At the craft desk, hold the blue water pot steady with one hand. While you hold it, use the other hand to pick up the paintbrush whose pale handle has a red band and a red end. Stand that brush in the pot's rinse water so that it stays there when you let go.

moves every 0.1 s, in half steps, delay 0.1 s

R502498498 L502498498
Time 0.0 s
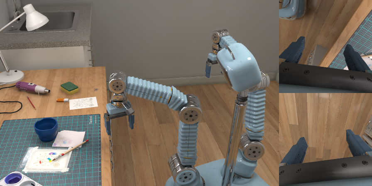C530 R608706650500600500408500461094e642683587 L479707521500600500408500461094e552680522

R502492498 L502492498
R502480500e500482500 L502480498e500482500
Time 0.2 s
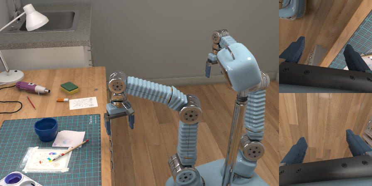C530 R608706650500600500408500461094e642683587 L479707521500600500408500461094e552680522

R500462500e500464500 L500462500e500464500
R500446500e498450500 L500446500e498450500
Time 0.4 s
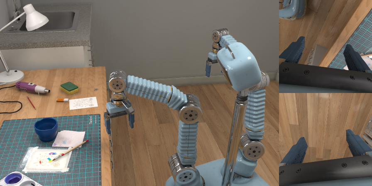C530 R608704650500600500408500461094e641682587 L479704521500600500408500461094e552680522

R502438498e494452504 L500438500e494450500
R502442498e494454502 L502442498e496454500
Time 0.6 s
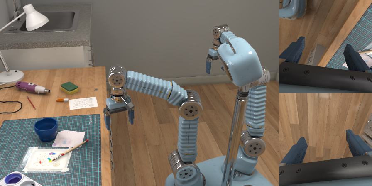C530 R608699650500600500408500461094e641677587 L479699521500600500408500461094e551675522

R502448498e498454502 L502448498e498454500
R500452498e500454500 L502452498e502454500
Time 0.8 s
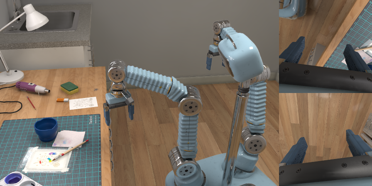C530 R608693650500600500408500461094e641673588 L479694521500600500408500461094e551670522

R502452500e500452500 L502452500e502452500
R502460500e506452496 L502460498e504454500
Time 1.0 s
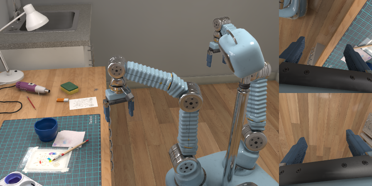C530 R608688650500600500408500461094e641668588 L479689521500600500408500461094e551665522

R502474498e508462496 L500474498e506464500
hold
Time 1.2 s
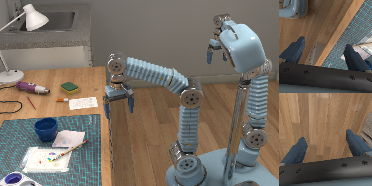C530 R608686650500600500408500461094e641663588 L479686521500600500408500461094e551661522

hold
hold
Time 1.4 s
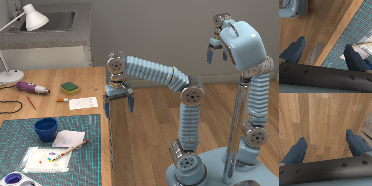C530 R608685650500600500408500461094e642661587 L479685521500600500408500461094e552658522

hold
hold
R474502489502508504500 L490498500498506502500
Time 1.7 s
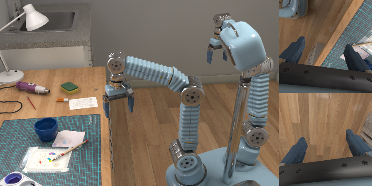C530 R608684650500600500408500461094e642661587 L479685521500600500408500461094e552659522

R445508478506516508500 L476500501496512502500
R413512464507526514500 L460504500494518502500
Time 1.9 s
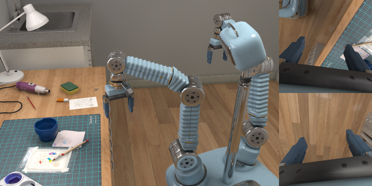C530 R607685650499600500407499462094e642661587 L478685521500600499408499462094e551659522

R398514458507530516500 L450506500492522504500
R390514453507534520500 L446506500492524504500
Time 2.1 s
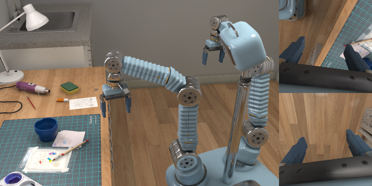C530 R598686647496600503405497470094e642660585 L474686521499600497406498467094e548659521

R386516451505534520500 L444506500492526504500
R388516451503534524500 L446506500492526504500
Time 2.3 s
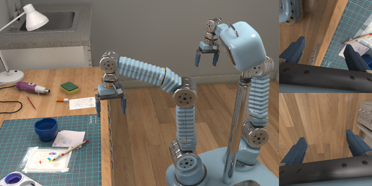C530 R588688642490599506402492480094e641660582 L469686521498600495403496475094e544659520

R386518451503534524500e475496469 L446506500492526506500
R388516451501536526500e471498467 L448504500492526506500
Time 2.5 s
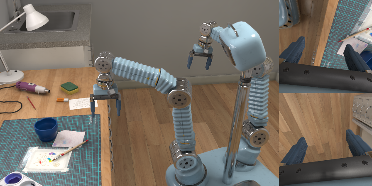C530 R579689639486599508402487489094e639660580 L465687521497600493402495482094e539659519

R388516447499536526500e467498465 L446504500490526506500
R390516447497536528500 L446506502490526506500
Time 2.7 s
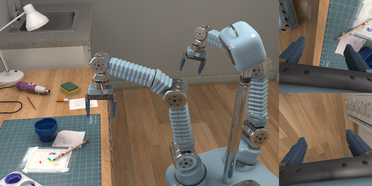C530 R568692634479597511402479500094e637659576 L459688522494599490401494491094e535660519

R390518447495534528500 L446506502490528506500
R390516445493534530500 L446506500490528504500
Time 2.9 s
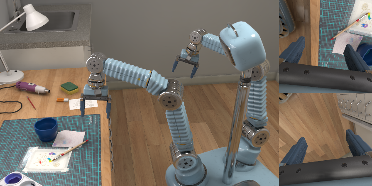C530 R554694628471595514406469515094e633659573 L452689522491599487400492502094e531661518

R390516445491534530500 L446504500490528504500
R390516443489534532500 L446506502490528506500
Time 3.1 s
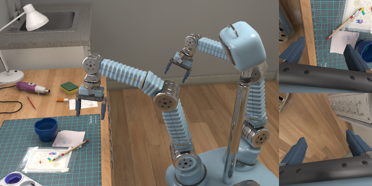C530 R544696623464592516412461527094e630659570 L447690522489598484401491512094e527662518

R390518441487534531500 L446506502490530506500
R392518439485532533500 L446506502490530506500
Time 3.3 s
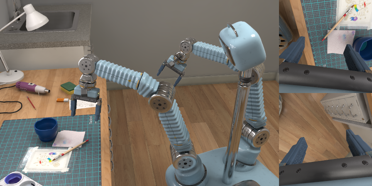C530 R533698617457589517420454538094e626660567 L441691522486597482403490522094e522663518

R392518439483532533500e452516458 L446506502490530506488
R395516437478530535500e452518458 L448506502490530506500
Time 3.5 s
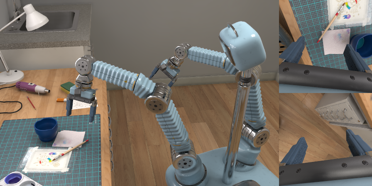C530 R522700611450585518430448549094e621661563 L436692522483597480406490532094e519665518

R395518435476530535500 L446506502490532506486
R397518436473528535500 L446506502490534506500
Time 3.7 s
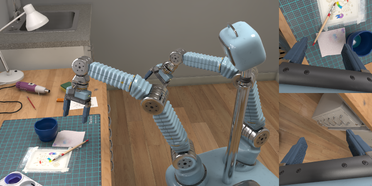C530 R514702607445581518439445557094e616663559 L432693522480596479409489540082e515666518

R397520434471528535500 L446506502488534505489
R401518432469526535500 L446506502488534505500
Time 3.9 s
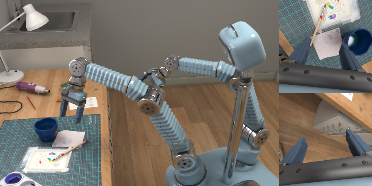C530 R501704599436575517455445570094e612665556 L425694523475594478416490553070e512668519

R401518430467524535500 L446506504488534505489
R403518428462522536500 L446506502488536507500
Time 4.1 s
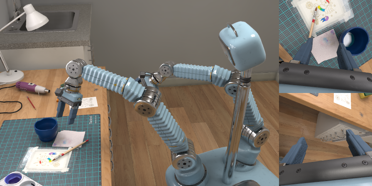C530 R493706594431570516465447577094e607668553 L420695523472593477421491560059e508669519

R403520426458520536500 L446506504488536507488
R407518422455516534500 L448508502488536507500
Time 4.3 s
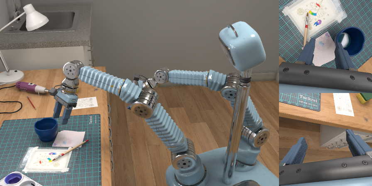C530 R481709585423562514480456588094e602671550 L413696523467592477431493572048e506671520

R409520422453514532500 L450508504488536505500
R421518431457512528500 L456506502488532505500
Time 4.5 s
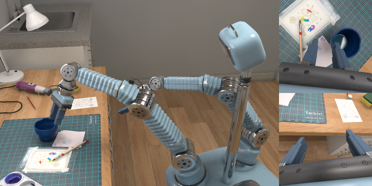C530 R474710580418556511488465593094e597674549 L409697524463590478438494578036e503673520

R433516437461510524500 L462504502490528506500
R450510450467506521500 L472500503494522504500
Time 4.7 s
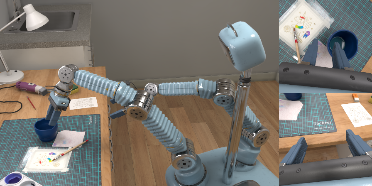C530 R465713572413549506495479598094e593677549 L404698524459589479448497585036e501674520

R465506465475502515500 L482500501496516504500
R481500481486500509500
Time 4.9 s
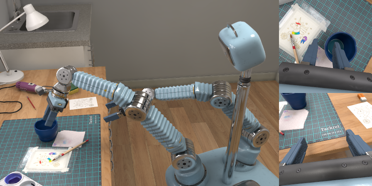C530 R458715565409542503500494600094e590679550 L400699524456587480457499590036e500675520

hold
L502494498500500500500
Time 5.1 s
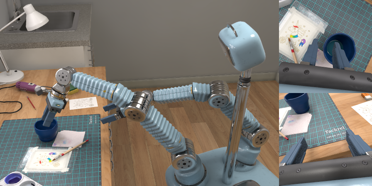C530 R455716563408539501501500600094e588680552 L398699525454587481461500592036e499675520

hold
hold
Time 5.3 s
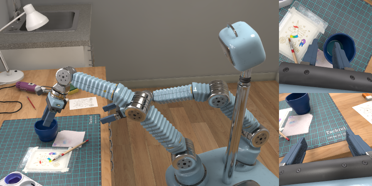C530 R455716563408539500501500600094e588680553 L399699525454587481461500592036e499675520

hold
hold
hold
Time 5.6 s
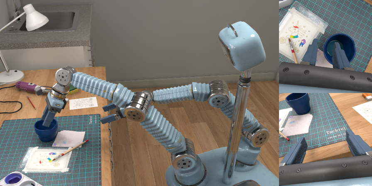C530 R455716563408539500500500600094e588680553 L398699524454587480461500592036e499676520

R504494498 L504494498
L506492498
R504494498
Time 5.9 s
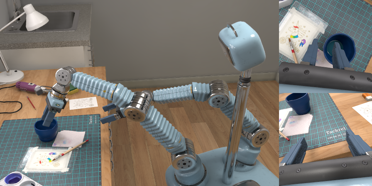C530 R455715563408539500500500600094e588680553 L398699524454587480461500592036e499675520

hold
hold
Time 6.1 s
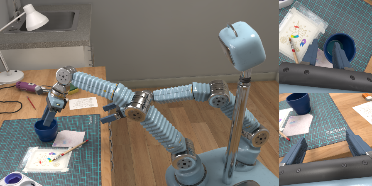C530 R455715563408539500500500600094e588680553 L399698524454587480461500592036e499675520

L498510500500500500490
L494526502
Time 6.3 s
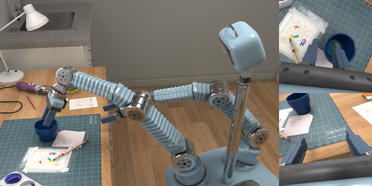C530 R455715563408539500500500600094e588680553 L399699524454587480461500592035e499675520

L496548500
L500558500
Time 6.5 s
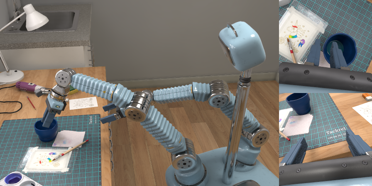C530 R455715563408539500500500600094e588680553 L398701525454587480461500592026e499675520

L502552498
L502536500
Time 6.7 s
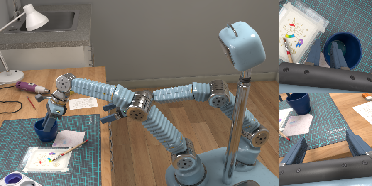C530 R455715563408539500500500600094e588680553 L398709525454587480461500592026e501674519

L502520500500502500500
L502512500
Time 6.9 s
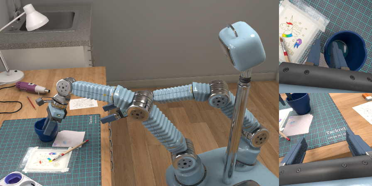C530 R455715563408539500500500600094e588680553 L398712525454587480461500592026e502674519

hold
hold
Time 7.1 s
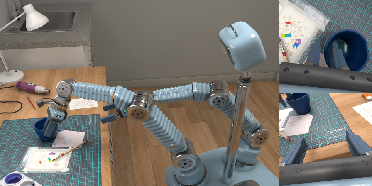C530 R455715563408539500500500600094e588680553 L398713525454587481461500592026e502673518

hold
L502496500500500500474
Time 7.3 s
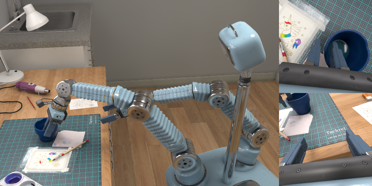C530 R455715563408539500500500600094e588680553 L397714525454587481461500592026e502673518

hold
hold
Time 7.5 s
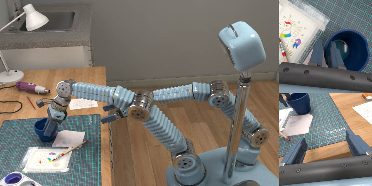C530 R455715563408539500500500600094e588680553 L397714525454587481461500592010e502673518

hold
hold
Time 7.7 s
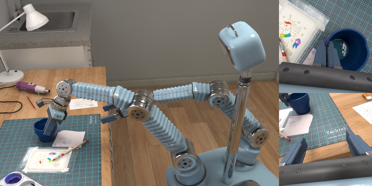C530 R455715563408539500500500600094e588680553 L397713525454587481461500592007e502674518

hold
L502496498
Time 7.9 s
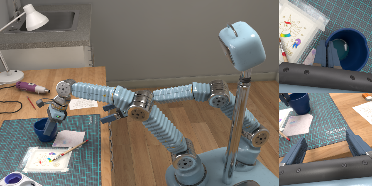C530 R455715563408539500500500600094e588680553 L397713525454587481461500592006e502674518

L504486498
L506474500
